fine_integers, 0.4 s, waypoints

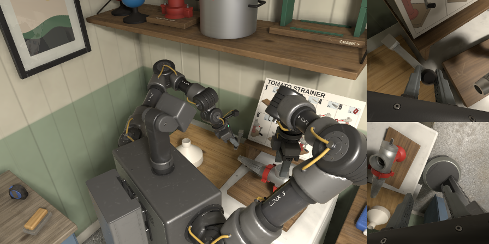R 389 -154 385, -4 7 -100, -58 -82 -3, 55. L 533 222 181, 52 -17 -84, -45 -89 -10, 23. Base. Camera -235 -622 1076, 42 71 -56, 84 -54 -6
38913,-15371,38508,-29439,9310,944,5477,53349,22227,18124,28838,-7285,8866,2302,0,0,0

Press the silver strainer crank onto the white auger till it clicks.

42397,-11872,38142,-26446,15566,1958,5477,48410,16634,24558,29041,-10880,9688,0,1,-2,0
